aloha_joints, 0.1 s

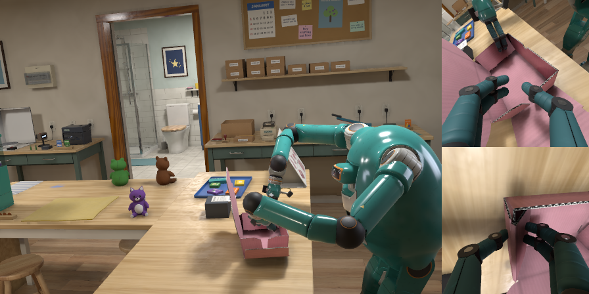R joints 86 60 -83 118 72 -61 -11, 446 -103 56, 25 22 -94, -7 97 21, 22, tips 0 -18 145, 12 23 145, -12 19 145. L joints 54 52 -32 88 113 -81 -10, 472 128 125, -15 -77 -62, -75 50 -43, 20, tips 0 19 145, 12 -18 146, -12 -19 146. Torso joints 477. Base. Camera 523 1587 732, 6 -98 -21, -100 -4 -8
[0.948, 0.908, -0.553, 1.528, 1.965, -1.422, -0.166, 0.16, 0.000, 0.019, 0.145, 0.012, -0.018, 0.146, -0.012, -0.019, 0.146, 1.508, 1.046, -1.453, 2.059, 1.253, -1.056, -0.185, 0.17, 0.000, -0.018, 0.145, 0.012, 0.023, 0.145, -0.012, 0.019, 0.145, 0.477, 0.000, 0.000, 0.000]

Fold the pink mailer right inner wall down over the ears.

[0.891, 0.894, -0.525, 1.525, 2.014, -1.364, -0.082, 0.17, 0.000, 0.020, 0.145, 0.012, -0.019, 0.146, -0.012, -0.019, 0.147, 1.506, 1.046, -1.453, 2.058, 1.253, -1.054, -0.186, 0.06, 0.000, 0.005, 0.134, 0.012, 0.001, 0.136, -0.012, -0.004, 0.135, 0.477, 0.000, 0.000, 0.000]
